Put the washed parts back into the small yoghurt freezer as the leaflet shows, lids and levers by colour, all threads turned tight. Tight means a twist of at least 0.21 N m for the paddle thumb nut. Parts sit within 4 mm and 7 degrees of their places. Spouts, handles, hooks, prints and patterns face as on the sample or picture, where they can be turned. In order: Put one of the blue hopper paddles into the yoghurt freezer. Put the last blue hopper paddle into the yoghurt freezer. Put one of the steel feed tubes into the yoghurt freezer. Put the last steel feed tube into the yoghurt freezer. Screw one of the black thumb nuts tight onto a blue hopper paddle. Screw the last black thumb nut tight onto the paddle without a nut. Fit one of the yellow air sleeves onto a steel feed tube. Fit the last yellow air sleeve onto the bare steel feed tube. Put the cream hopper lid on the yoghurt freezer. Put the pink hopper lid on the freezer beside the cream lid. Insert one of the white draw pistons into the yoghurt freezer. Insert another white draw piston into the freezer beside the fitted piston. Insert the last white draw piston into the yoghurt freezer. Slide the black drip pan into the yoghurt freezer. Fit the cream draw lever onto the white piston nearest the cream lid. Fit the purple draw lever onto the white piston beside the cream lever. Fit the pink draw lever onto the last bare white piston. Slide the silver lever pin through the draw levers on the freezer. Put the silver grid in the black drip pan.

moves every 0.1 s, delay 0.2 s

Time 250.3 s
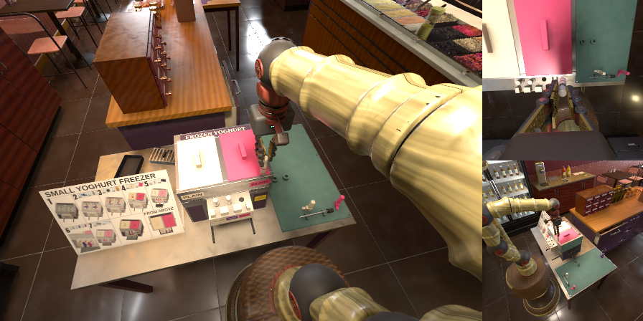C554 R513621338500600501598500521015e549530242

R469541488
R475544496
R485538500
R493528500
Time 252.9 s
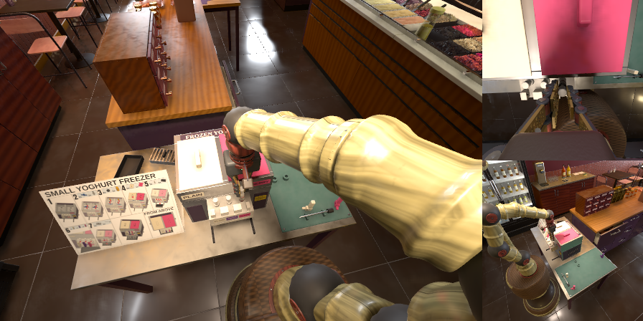C554 R499648331499600500598501521015e546531252

R502510499
R502511498
R501512498
R501512498
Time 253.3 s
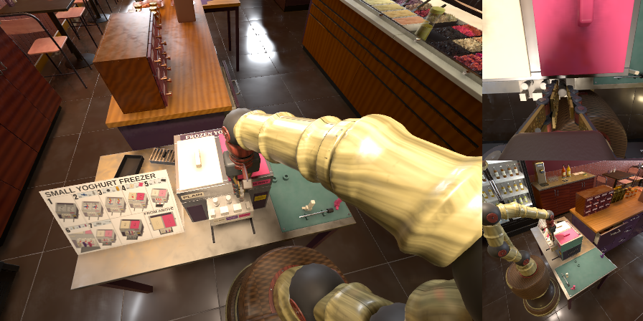C554 R498649332499600501598501521015e546531253

R502513498
R502513498
R502513498
R502513498
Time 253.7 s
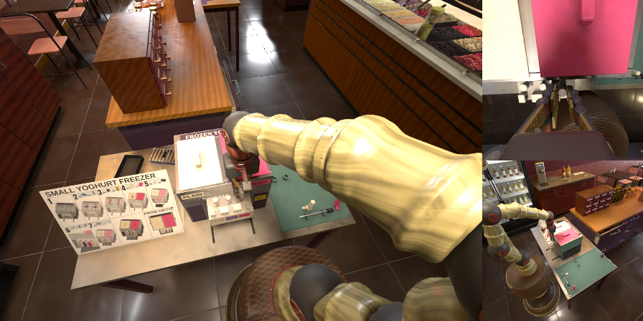C554 R498651332499600501598501521015e545531254

R502513498
R502513498
R501513498
R501513498
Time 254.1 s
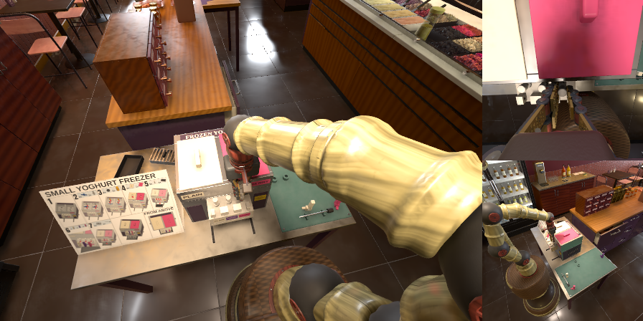C554 R498654332499600501598501521015e545531255

R502513498
R502513498
R502513498
R501512498
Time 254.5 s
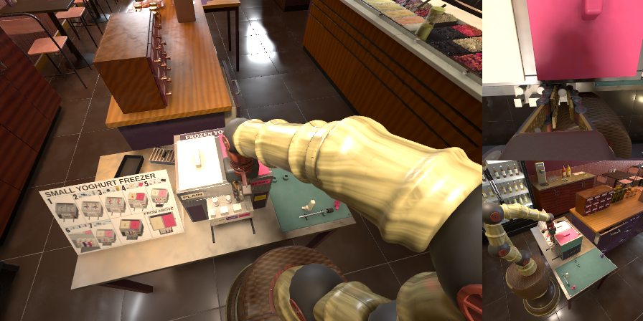C554 R498656332499600501598501521015e544532256

R501512498
R502513498
R502513498
R502513498
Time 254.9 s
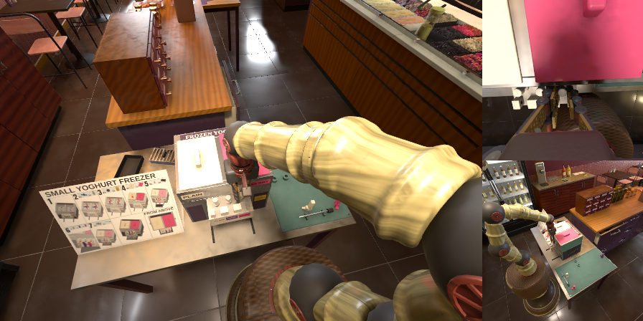C554 R498658332499600501598500521015e543532257

R501513498
R501514498
R501499499
hold
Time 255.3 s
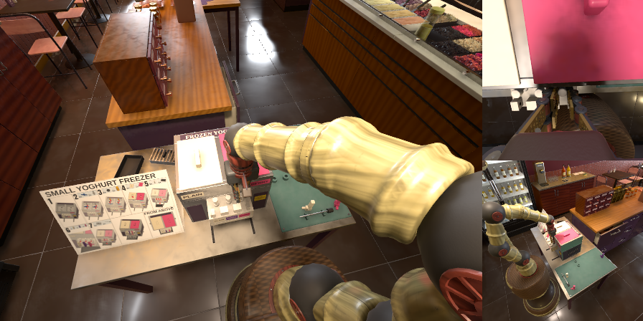C554 R498659332499600501598501521015e543532258

hold
hold
hold
hold
